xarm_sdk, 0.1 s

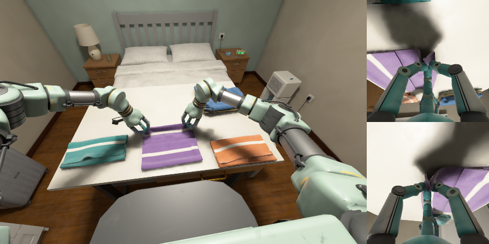R 581 -101 876, 7 30 -95, -88 47 9, 5, tips 0 -12 146, 7 7 146, -9 4 147. L 573 124 876, 6 -31 -95, 87 48 -10, 0, tips 0 11 146, 3 -6 145, -6 -4 147. Base. Head -8 48. Camera 107 -11 1431, 66 -9 -75, -14 -99 0
right.set_servo_cartesian([580.6, -101.4, 876.3, 174.6, 17.3, -120.0])
right.set_gripper_position(33)
right.move_thumb(0.0, -12.3, 145.5)
right.move_index(7.5, 7.4, 146.4)
right.move_middle(-8.6, 3.7, 147.3)
left.set_servo_cartesian([573.1, 124.2, 876.0, -174.1, 17.5, 120.5])
left.set_gripper_position(3)
left.move_thumb(0.0, 10.9, 146.2)
left.move_index(3.4, -5.8, 145.2)
left.move_middle(-5.9, -3.7, 146.8)
base.move(0.0, 0.0, 0.0)
head.move(-8.1, 47.9)

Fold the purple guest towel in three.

right.set_servo_cartesian([559.1, -104.0, 894.0, 178.3, 19.2, -118.8])
right.set_gripper_position(194)
right.move_thumb(0.0, 14.3, 128.5)
right.move_index(-23.6, -14.1, 116.3)
right.move_middle(27.5, -15.6, 115.0)
left.set_servo_cartesian([551.2, 124.8, 893.7, -177.7, 19.5, 119.4])
left.set_gripper_position(212)
left.move_thumb(0.0, -16.2, 127.6)
left.move_index(-25.4, 14.3, 115.7)
left.move_middle(28.2, 16.5, 114.9)
base.move(0.0, 0.1, 0.0)
